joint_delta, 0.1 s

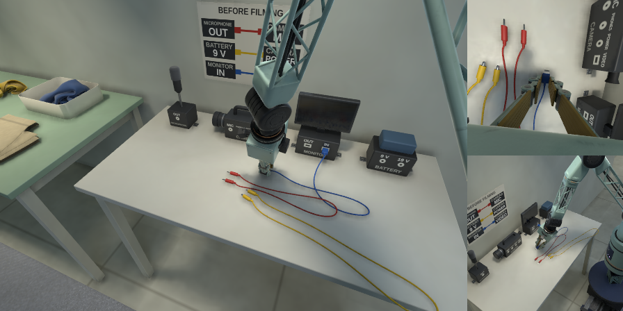R joints -7 35 127 -90 13 47, 732 4 30, 32 -19 -93, 68 -64 37, 22. Torso joints 25. Base. Camera 162 279 631, 73 -20 -66, -28 -96 -3

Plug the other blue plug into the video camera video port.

R512500485656479336501
